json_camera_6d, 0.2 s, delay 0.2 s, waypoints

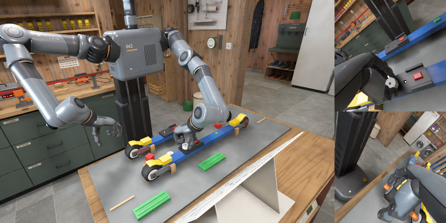R -256 118 779, 8 89 45, 67 -38 64, 66, tips 17 5 124, 27 88 125, 6 88 125, -13 41 66. L 81 145 782, 7 89 46, 74 26 -62, 21, tips 16 -27 123, 25 -65 125, 6 -65 124, -14 -42 56. Base. Camera 576, -6 -89 -45
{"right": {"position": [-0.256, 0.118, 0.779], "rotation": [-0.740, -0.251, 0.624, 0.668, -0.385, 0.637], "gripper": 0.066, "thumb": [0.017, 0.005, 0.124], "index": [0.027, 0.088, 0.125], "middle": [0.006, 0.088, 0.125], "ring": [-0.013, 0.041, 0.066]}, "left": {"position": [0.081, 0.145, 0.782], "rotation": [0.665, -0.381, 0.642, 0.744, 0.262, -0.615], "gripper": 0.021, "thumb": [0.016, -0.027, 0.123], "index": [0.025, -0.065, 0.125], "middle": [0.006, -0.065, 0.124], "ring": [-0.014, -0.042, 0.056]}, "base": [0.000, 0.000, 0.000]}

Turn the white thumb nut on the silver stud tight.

{"right": {"position": [-0.257, 0.118, 0.779], "rotation": [-0.740, -0.251, 0.624, 0.668, -0.385, 0.637], "gripper": 0.066, "thumb": [0.017, 0.006, 0.124], "index": [0.027, 0.087, 0.125], "middle": [0.006, 0.088, 0.125], "ring": [-0.013, 0.041, 0.066]}, "left": {"position": [0.081, 0.146, 0.782], "rotation": [0.662, -0.382, 0.644, 0.746, 0.258, -0.614], "gripper": 0.007, "thumb": [0.019, -0.051, 0.115], "index": [0.024, -0.052, 0.121], "middle": [0.006, -0.053, 0.119], "ring": [-0.013, -0.042, 0.057]}, "base": [0.000, 0.000, -0.001]}
